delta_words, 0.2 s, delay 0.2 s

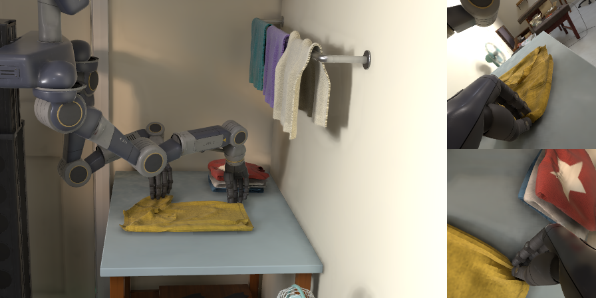R 59 724 1837, 6 93 -36, 6 36 93, 0, tips 14 38 126, 21 50 125, 4 49 126, -12 50 122, -28 53 109. L -191 721 1852, 7 94 -35, -17 35 92, 0, tips 15 -37 124, 22 -52 126, 4 -51 127, -13 -48 122, -28 -52 109. Base. Camera 740, 1 29 96, 100 -5 0

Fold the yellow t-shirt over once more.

R down 1 tipaway 0t505536482i498481491m501490494r500497500l500496500 L down 4 near 1 tipaway 0t504468485i497521491m501510494r500501500l501504500 B500500500
